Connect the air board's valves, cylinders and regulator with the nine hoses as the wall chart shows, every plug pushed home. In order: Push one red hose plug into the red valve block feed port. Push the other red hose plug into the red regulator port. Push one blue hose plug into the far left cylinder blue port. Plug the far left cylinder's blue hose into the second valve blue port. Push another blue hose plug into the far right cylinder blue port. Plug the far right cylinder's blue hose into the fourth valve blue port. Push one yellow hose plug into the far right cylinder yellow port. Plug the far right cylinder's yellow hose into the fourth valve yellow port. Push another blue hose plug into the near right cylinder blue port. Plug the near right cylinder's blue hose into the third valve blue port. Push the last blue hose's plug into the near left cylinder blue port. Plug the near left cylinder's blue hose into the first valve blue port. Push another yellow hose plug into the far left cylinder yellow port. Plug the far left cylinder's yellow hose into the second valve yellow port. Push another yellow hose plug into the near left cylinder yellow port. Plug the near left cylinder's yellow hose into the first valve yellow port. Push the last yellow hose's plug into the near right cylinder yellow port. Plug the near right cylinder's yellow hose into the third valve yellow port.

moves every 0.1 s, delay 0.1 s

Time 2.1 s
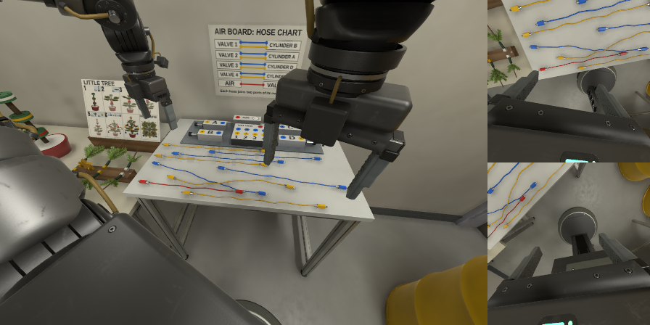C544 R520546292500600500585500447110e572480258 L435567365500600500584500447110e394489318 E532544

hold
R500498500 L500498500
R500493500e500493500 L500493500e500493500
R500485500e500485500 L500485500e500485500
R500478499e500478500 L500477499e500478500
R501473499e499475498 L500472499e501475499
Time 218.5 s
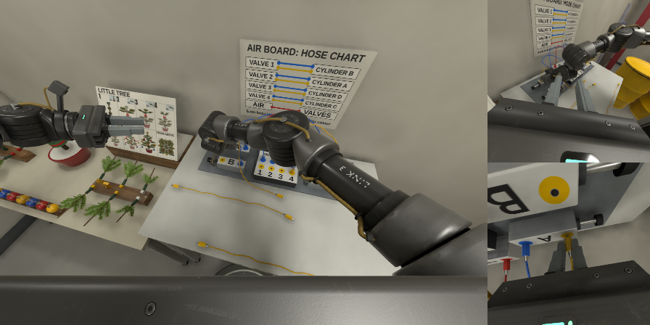C553 R480645392513570570402500519014e523570321 L430576341590528532533499406027e339552259 E500553

R500510500
R500512500
R500512500
R500501501500500500500
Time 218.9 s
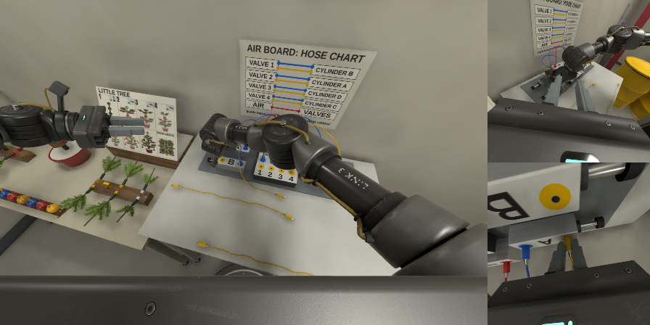C553 R480647392513570570402500519014e522571320 L430576341590528532533499406027e339552260 E500553

R500501501499500500500
hold
hold
hold
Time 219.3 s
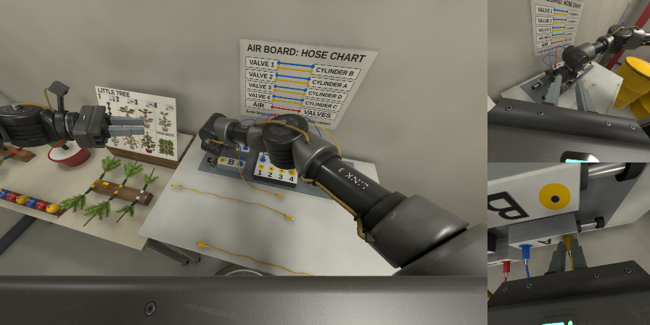C553 R480647392514570570402500519014e522571320 L430576341590529532533499406027e339552259 E500553

hold
L500501501
R501500500499500500500
R501499500
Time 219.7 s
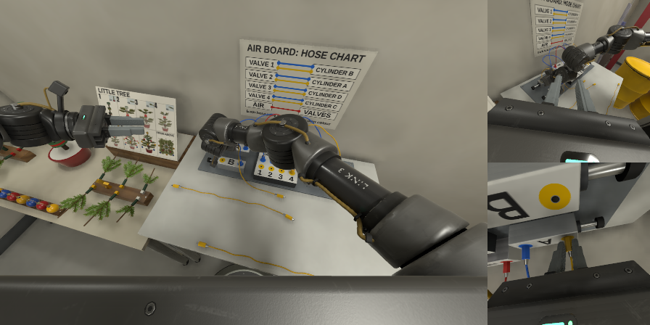C553 R480647392514570570402500519014e522571320 L430576341590529532533499406027e339552259 E500553

hold
hold
hold
hold
R500499500500500500514
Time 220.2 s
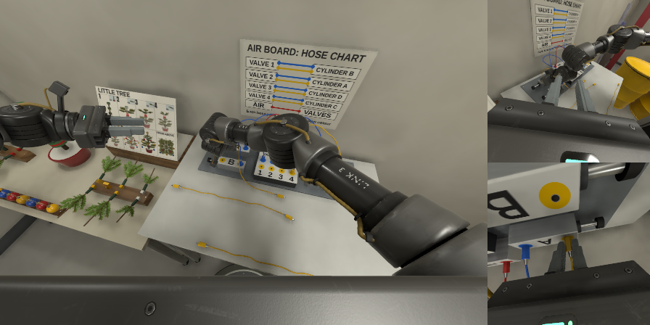C553 R480647392513571569402500519014e523571320 L430577341590528532533499406027e339552259 E500553

R500499500500500500511
hold
hold
R500499499
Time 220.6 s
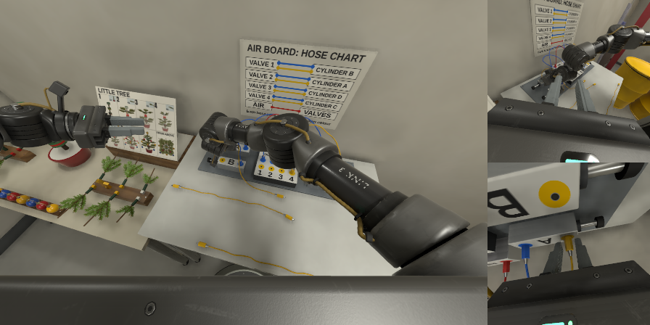C553 R480646392513571569402500519025e523571320 L430577341590528532533499406027e339552259 E500553

R499492493
R498482485
R495471474501497500500
R493464465501494500500
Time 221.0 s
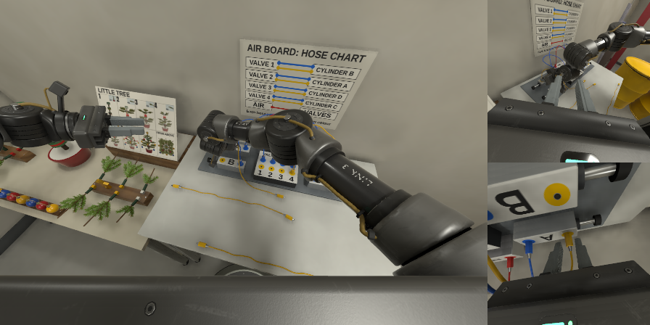C553 R479641387513570570402500518025e525567322 L430577341590528532533499406027e339552259 E500553

R490463459503485500500
R487464456505476500500
R487466453507469502500
R487465447508464506500
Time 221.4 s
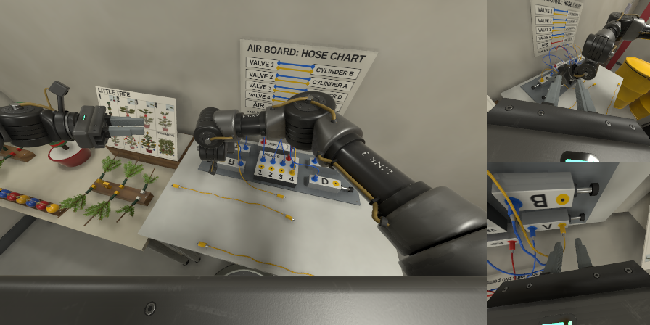C553 R474627370492566575401499490025e537559327 L430577341591528532533499406027e340552259 E500553

R493467442505466514503 L505502500
R504470440497474526500 L514506499
R516474445487484535500e613530496 L527512498500501501500
R525478454478492538500e615549481 L539519498499503503500
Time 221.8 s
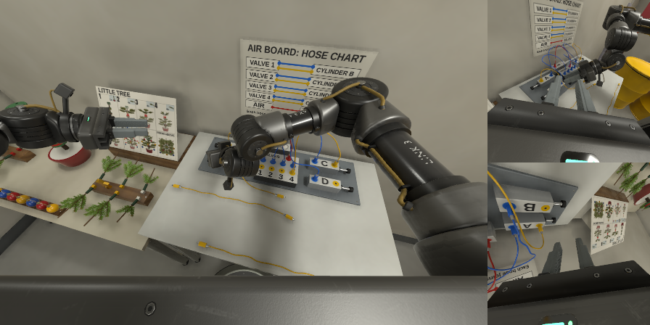C553 R474615349449557564414471458028e569559331 L435579341591529531533499406027e340553262 E500553

R531482463472496537500e607550469 L551525496498506505500
R533484469467497535500e594537461 L558530495498510507500
R535487473464500531500e580522460 L562533493498513510500
R537489477462504527500e566509462 L562535493498515512500
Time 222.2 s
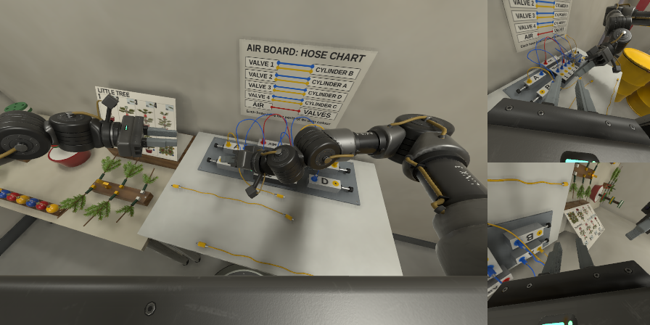C553 R486609336423549541440423478028e604573318 L455590339591537520522500402027e347556280 E500553

R539491480460510523500 L564536492498516513500
R540492484459515520500 L564535492499516513500
R540492487459518517500 L564534493500515513500e558502564
R540493489460520515500 L563534492500515513500e564498560
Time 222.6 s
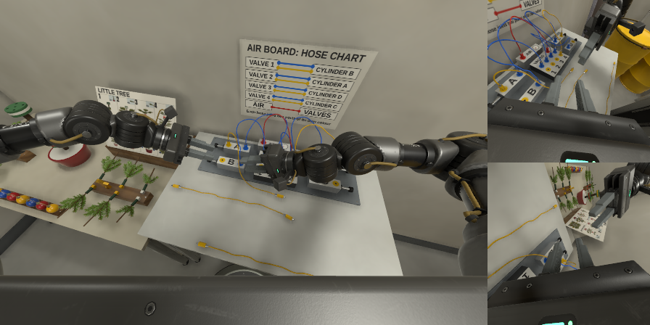C553 R501606329416545531465412532028e623572305 L480603336585552500500500400027e366558305 E500553

R539493490460520514500 L562534492501516513500
R539494491460520514500 L562535493502516513500
R540492493460521514500e533483464 L563534494502515513500
R540493494461521514500e531482462 L562534494502514512500
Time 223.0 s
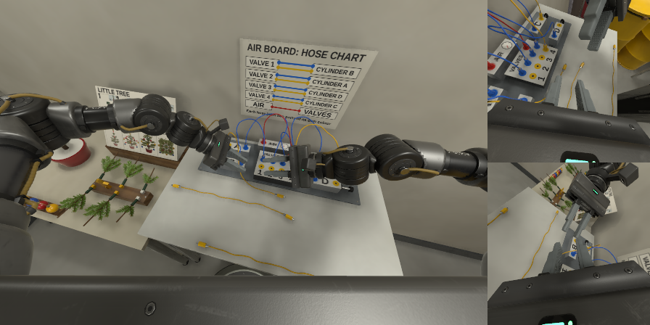C553 R517603325416545531496439579028e637567291 L505617333573566484479500402027e395558325 E500553

R542493494461520514500 L559533494503512510500
R545493494462520514500 L554534495503509507500
R546492495467517512500 L546533496502505504500
R542492496476513508500 L534530497501502502500
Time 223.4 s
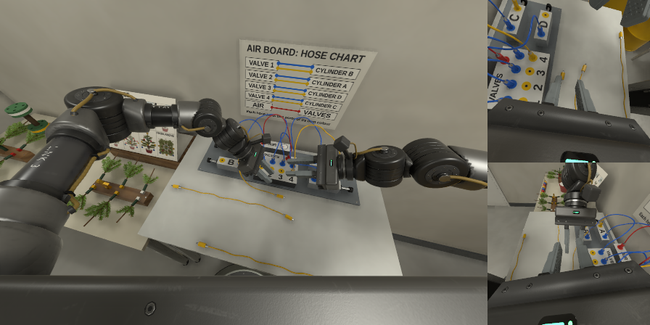C553 R534601323416544531528486595028e648561274 L526631331563574477466500406027e423562331 E500553

R534494497485507505500 L522525498
R525495498492504502500 L512521499
R517497499 L505516500e508508499
R510498500499500500500 L502511500
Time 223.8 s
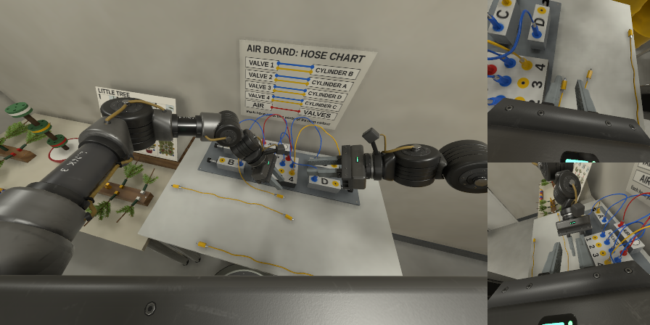C553 R545599322416545531535501594028e653557262 L533639330563574477466500406027e431567331 E500553

R506499500 L500506500
hold
hold
hold
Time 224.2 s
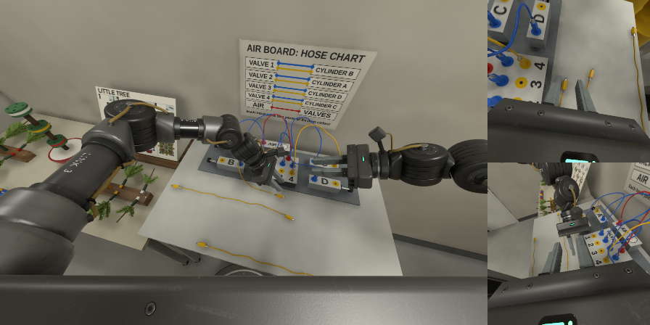C553 R547598322416545530535501594028e653556261 L533641330563574477466500406027e432568331 E500553

L500500500
hold
L501504499
L502512499
L503521499
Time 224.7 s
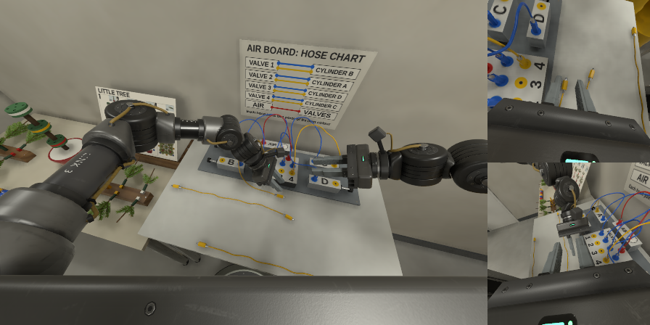C553 R547598322416545530534501594028e653556261 L533642330563574477466500406027e432569331 E500553

L504529499
L504532499
L504531498
L503526499
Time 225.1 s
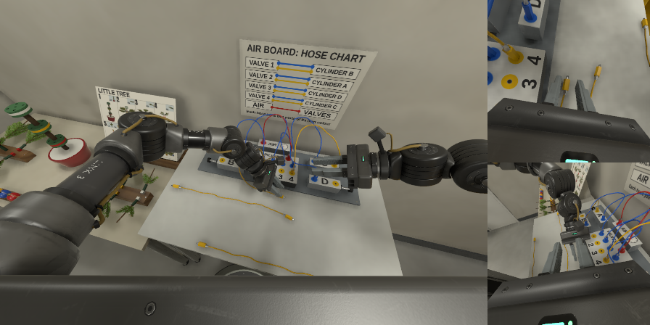C553 R547598322416545530534501594028e653556261 L535654329563574477466500406027e436577328 E500553

L501520499
L501514500
L500508500
L500505500
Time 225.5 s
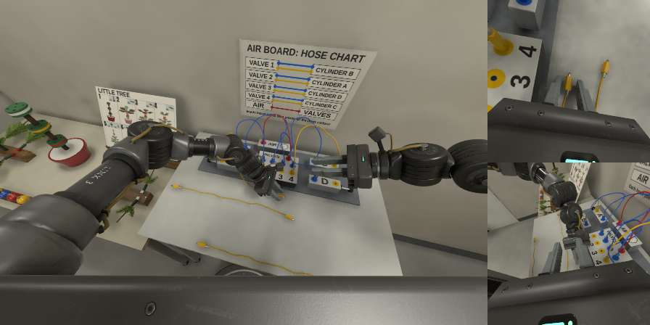C553 R547598322416545530534501594028e653556261 L535660329563574477466500406027e438581327 E500553

hold
L500501500500500500472
hold
hold
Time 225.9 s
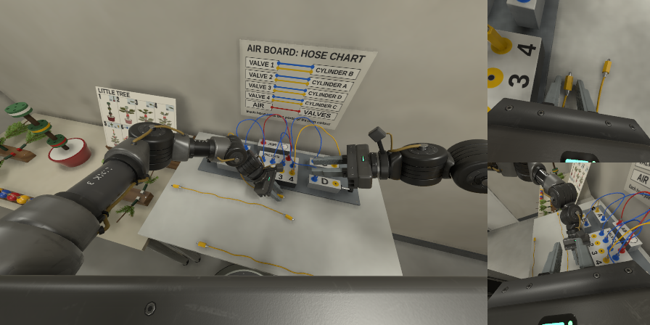C553 R547598322416545530534501594028e653556261 L535661329563574477466500406015e438581327 E500553

hold
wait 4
L500489499
L499477499501501500500e494483506
L498461501507507497500e491470510
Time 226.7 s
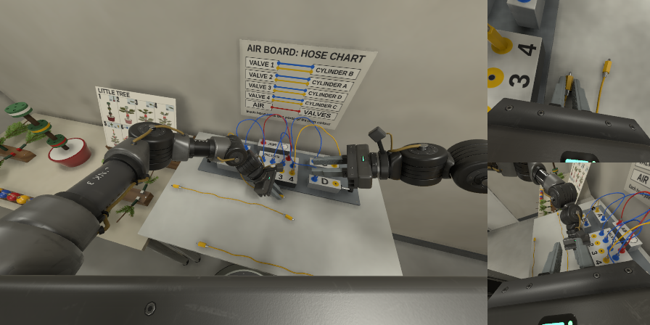C553 R547598322416545530534501594028e653556261 L535658329563574477466500406013e437579328 E500553

L496455500513516495500
L495457500521525492500
L493463499527531490500
L493468500532532486500
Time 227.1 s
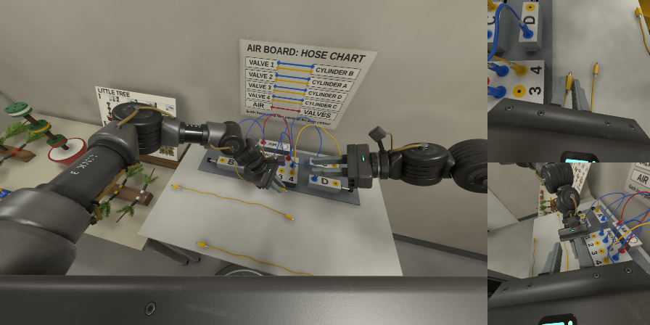C553 R547598322416545530534501594028e653556261 L534642329563574478446521419013e433565331 E500553

L493468501534530484500
L491469502536525482500
L490467503539520482500e464484498
L489468503541515483500e465486497
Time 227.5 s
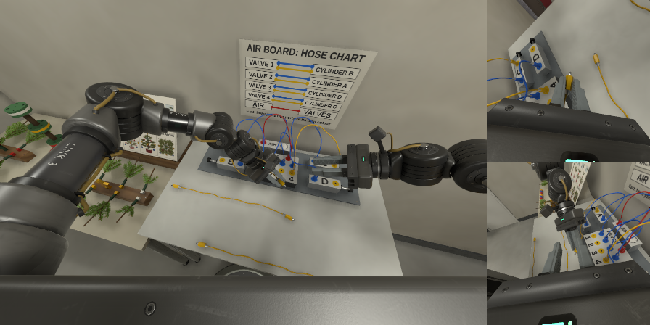C553 R547598322416545530534501594028e653556261 L531630330572568486432564463013e422557332 E500553

Re500498500 L488468504544512487500e468488496
L486469505545509493500e474488495
L485468507547508498500e479485496
L484473510546507505500e490481498
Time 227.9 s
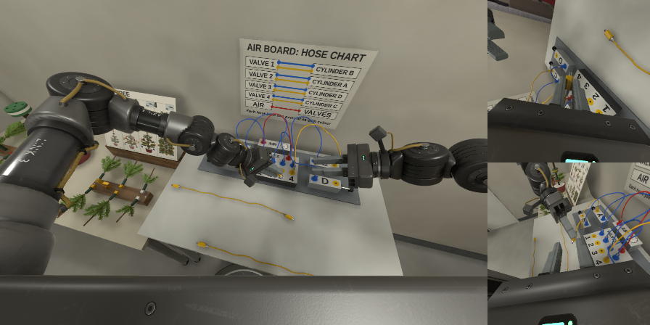C553 R547598322416545530534501594028e653556261 L526618332581558511441579517013e411551330 E500553

L486476516546506510500e498477499
L493488523544506517500
L500504529541504522500
L507522534533499528500
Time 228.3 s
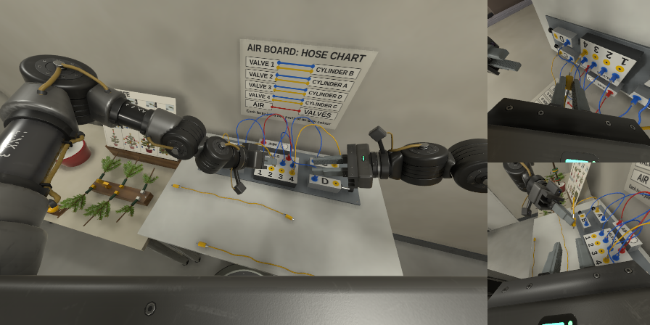C553 R547598322416545530534501594028e653556261 L522610338575554538436545562013e416543331 E500553

L510534536525491531500
L511544534511483526500
L511549529500478517500
L507549520495482508500
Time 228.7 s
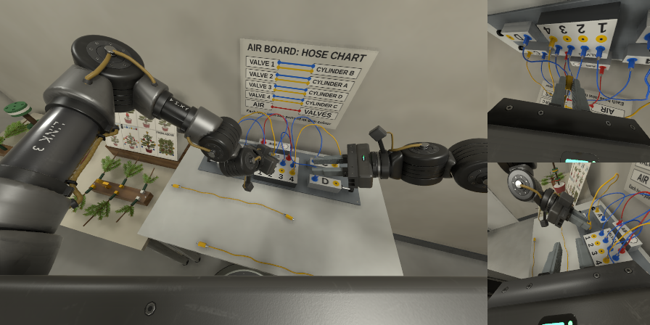C553 R547598322416545530534501594028e653556261 L525624352548563562420502560013e447542331 E500553

L503542513
L500531507
L500522503e496524501
L501514501e493520501
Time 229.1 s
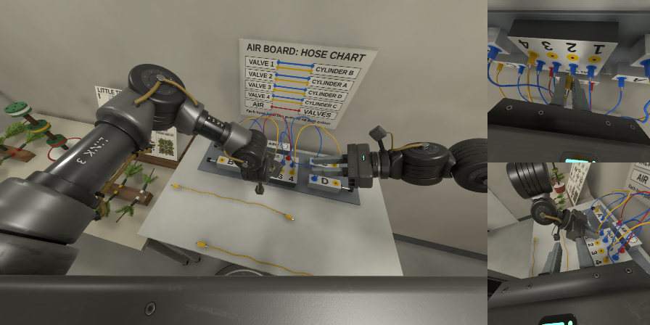C553 R547598322416545530534501594028e653556261 L527638356537567564414500550013e453553330 E500553

L501510500
hold
hold
L500500500
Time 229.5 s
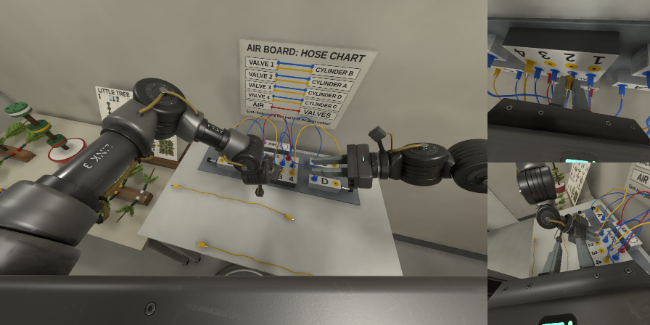C553 R547598322416545530534501594028e653556261 L527642357537567564413500550013e451556330 E500553

hold
hold
hold
L500502500
L500504500
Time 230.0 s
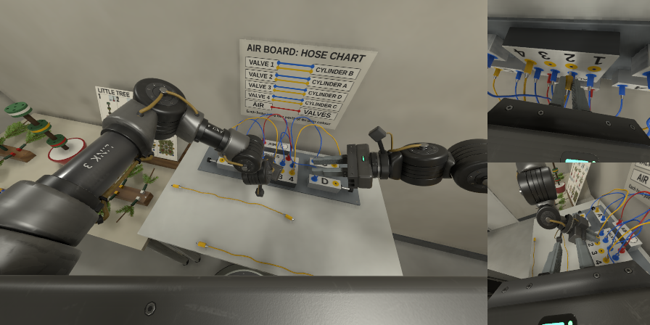C553 R547598322416545530534501594028e653556261 L527642357537567564413500550013e451557330 E500553

L500505500
L500505500
L500505500
L500506500
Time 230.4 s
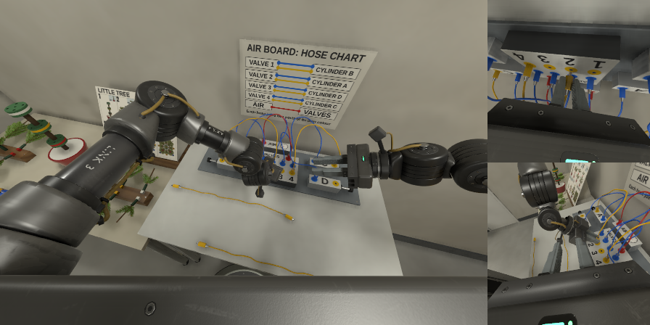C553 R547598322416545530534501594028e653556261 L528644357537567564413500550013e451558330 E500553

L500506500
L499506500
L499507499
L500508499
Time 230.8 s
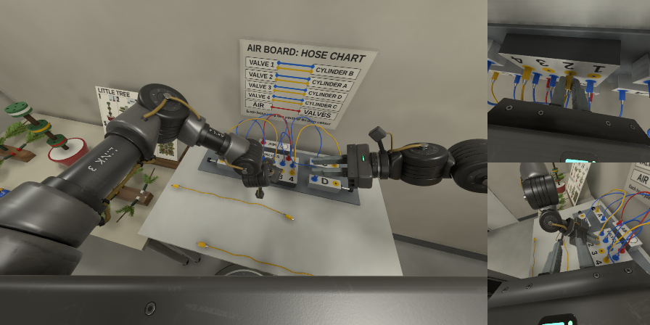C553 R547598322416545530534501594028e653556261 L528646357538566565413500550013e452559330 E500553

L500509499
L500510499e498510499
L500512500e495514499
L500511500e494514499
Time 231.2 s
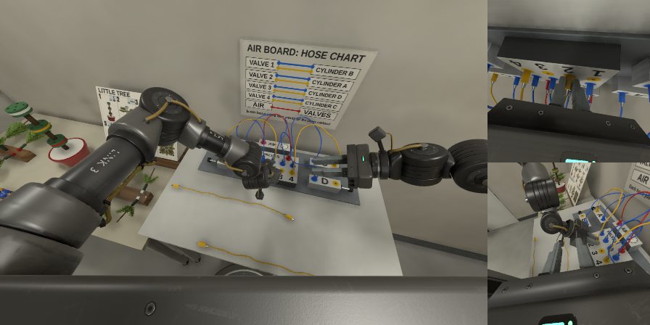C553 R547598322416545530534501594028e653556261 L528647357538566565413500550013e451562330 E500553

L500500500499500500500e502498499
hold
hold
hold
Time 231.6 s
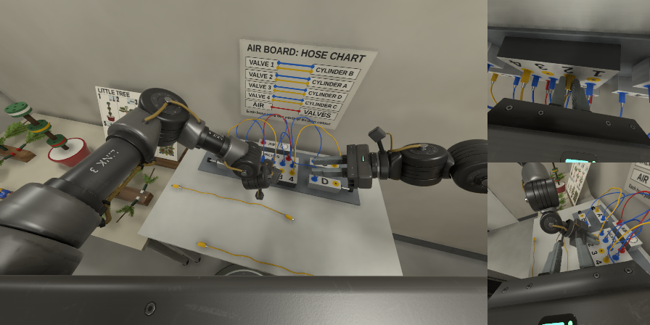C553 R547598322416545530534501594028e653556261 L527647357537566565413500550013e451561329 E500553

hold
hold
L500500499499501501500
hold
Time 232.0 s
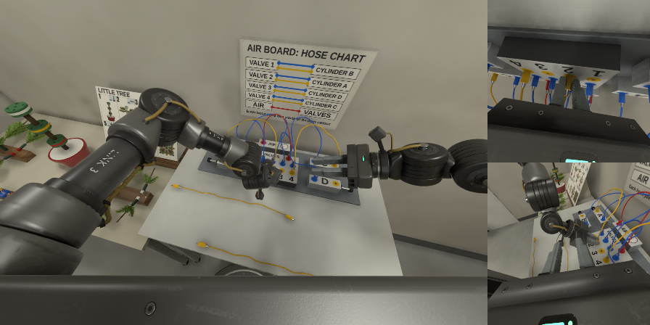C553 R547598322416545530534501594028e653556261 L528647357537566565413500550013e451561330 E500553

hold
hold
L500500499499500500515
L500500499499500500511
hold
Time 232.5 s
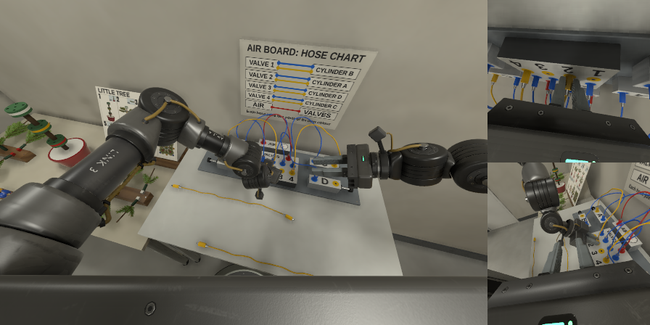C553 R547598322416545530534501594028e653556261 L528647357537567564414500550014e451561330 E500553

hold
L497494497
L494486492
L490474483501500499500
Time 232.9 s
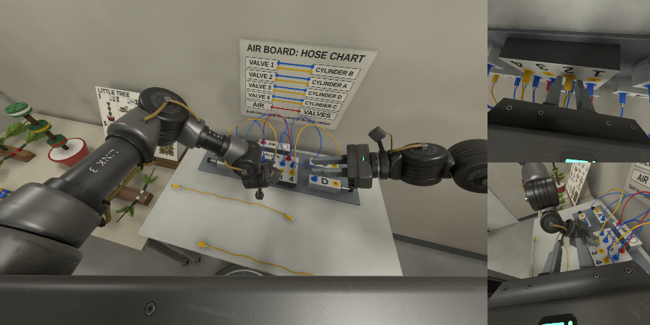C553 R547598322416545530534501594028e653556261 L527646356538567564414500550024e450560330 E500553

L486463475502501499500
L482453467505504497500
L479445462510509493500e479471504
L478452465510510490500e467479505
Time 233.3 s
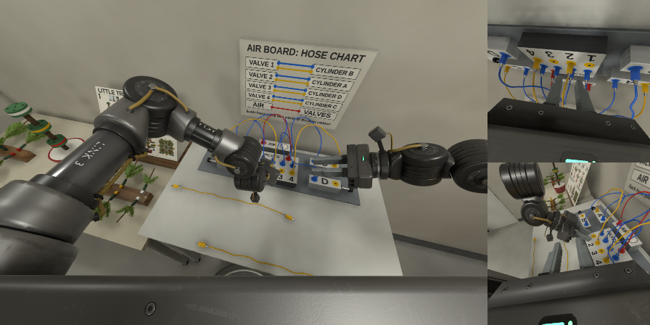C553 R547598322416545530534501594028e653556261 L521631346542563565415501553024e444552332 E500553

L479469475505506488500e451499503
L482484485500502488500e437521500
L483490490497500488500e427538494
L483488490497500489500e423555485
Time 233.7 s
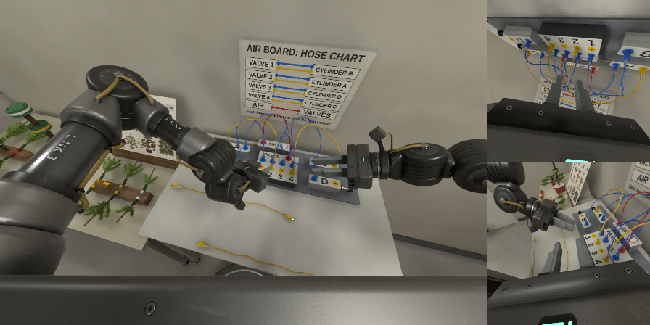C553 R547598322416545530534501594028e653556261 L514620337555552565420510560024e423556332 E500553

L482487490497500488500e426567474
R495501500 L476487491493498484503e430563466
R485504502 L465489493484494475500e426544460
R471508505 L457492495474491469500e424516459
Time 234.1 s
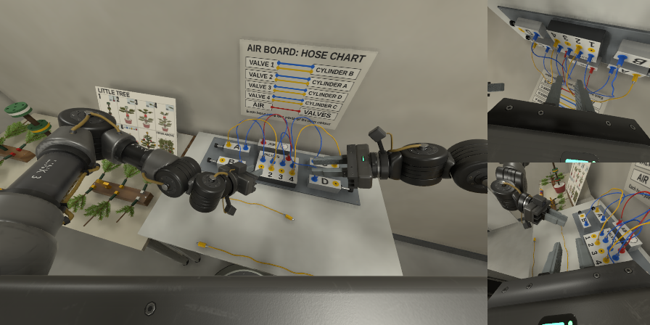C553 R546598322416545530534501594028e652557263 L506616333563547562423529556025e396576322 E500553

R456512507499499499500 L454497495468489467500e430492463
R444515509499498497500 L454501493464489469500e440475467
R435518510499497495500 L455503490461489473500
R431519511499497494500 L456503488459489477500
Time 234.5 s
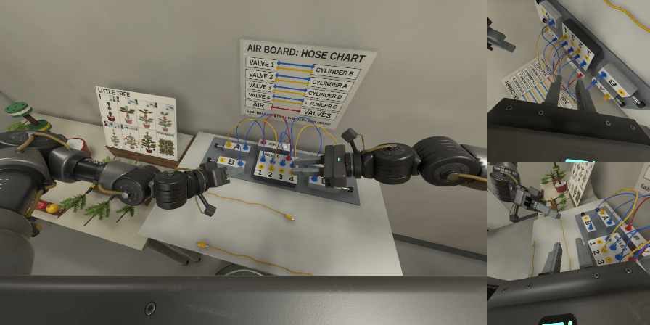C553 R528603325416547528533501594028e642563286 L489615330573544552439576522027e372569308 E500553

R429520511498497493500 L456503485457488481500
R429520511498497493500e430508567 L456504482456487484500
R428520511498497493500e424504560 L456504481455485488500e466472462
R428520511499496493500e421501552 L456505480455483490500e470475460
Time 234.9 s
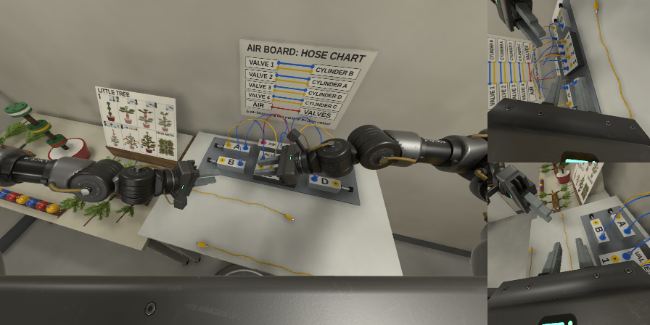C553 R501611330419554523528501596028e616567312 L472616324578550538461586466027e356557295 E500553

R428520511499496492500 L456504480456480492500e472484458
R430520511499497492500 L458504480459478491500e473490455
R429520512499497492500 L459503481460475490500e476496452
R429520511499497493500 L458503480462473489500
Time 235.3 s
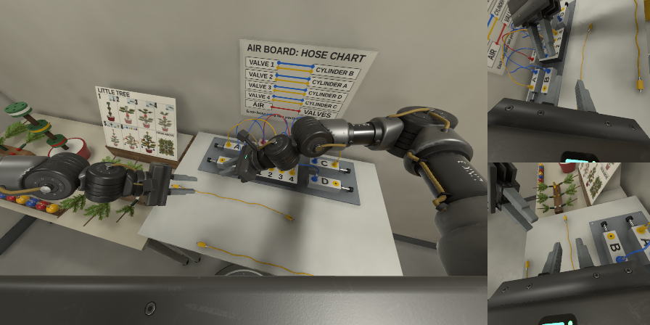C553 R473619334424563518523500597028e584568327 L455617316576559527488554417027e345552277 E500553

R430520511499496493500 L456502478463472489500
R431521511499497494500 L457501477468475490500
R435522511499498495500e425504496 L460501478476481492500
R443524510e435508491 L466501482485488495500
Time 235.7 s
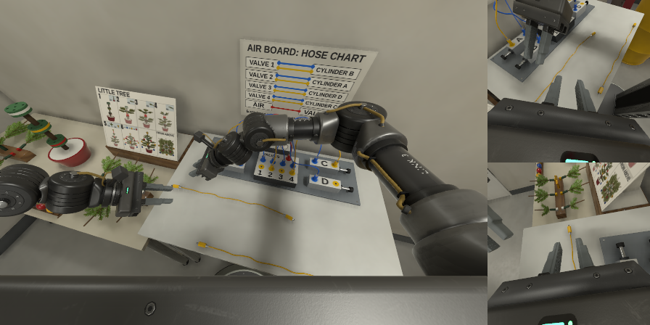C553 R446627339429569513519500598028e553569329 L439618308575561526525510404027e338553253 E500553

R457523509500500499500e451508490 L474501487492494497500
R471524507e465512490 L483501491
R484521505e479513492 L491501495
R493517504 L496500497
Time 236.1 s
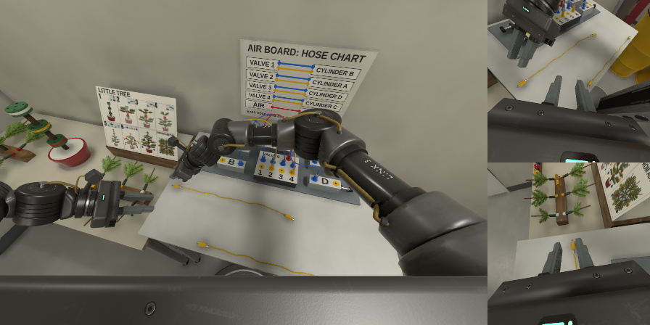C553 R429636342430571512518500598028e538573325 L429618303576560526533499405027e337554241 E500553

R498511502
R500507501
L500500500
hold
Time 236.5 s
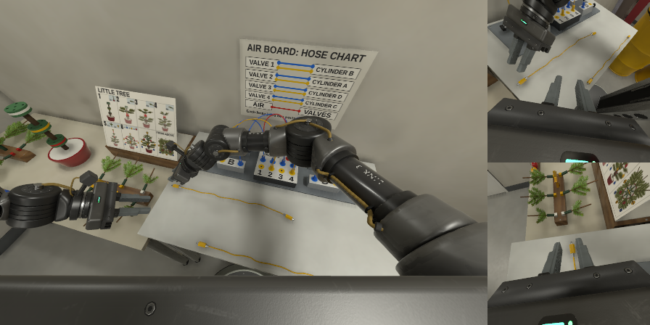C553 R428640342430570513518500598028e536575324 L428618303576560526532500405027e337554240 E500553

hold
hold
R499508500
R497517500500501500500
R496527500500502499500
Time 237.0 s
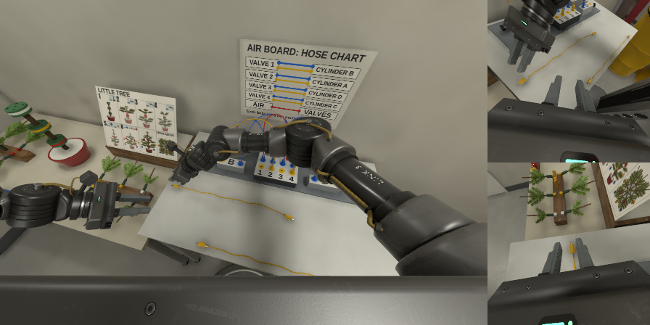C553 R428642342430570513518500598028e535577323 L428618303576560526532500405027e337554240 E500553

R496531501500503499500
R496531500
R497528500
R498522500
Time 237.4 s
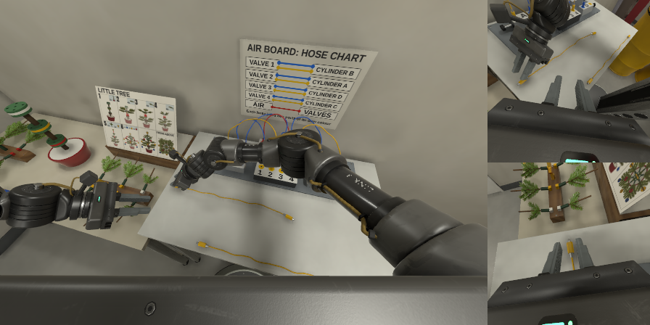C553 R426654342431571514521500598028e532585319 L428618303576560526532500405027e337554240 E500553

R499517500
R500510500
R500506500
R500503500
